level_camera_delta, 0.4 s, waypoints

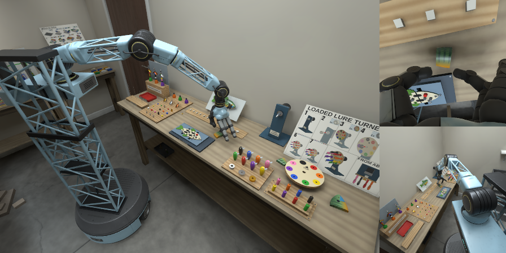R 152 715 942, -2 100 0, 52 1 -85, 45, tips 0 -35 158, 30 124 157, 0 33 160, -30 125 157. Base. Camera 773, -3 59 81, 100 4 0

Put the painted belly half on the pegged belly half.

R516505503500502499499t500500500i500500501m500500500r500500500 B500500500
